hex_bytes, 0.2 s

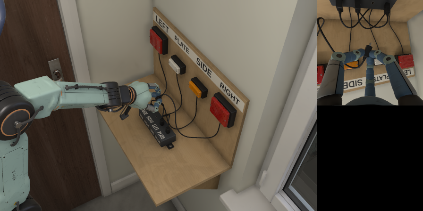R -7 916 899, 57 58 59, -32 -50 80, 5, tips 0 -22 145, 7 1 148, -3 1 145. Base. Camera 1109, 0 73 68, 100 0 0

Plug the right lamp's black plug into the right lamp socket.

8A18408FA878740663BE68008127EC7E27F87CE8117F17CF800800800
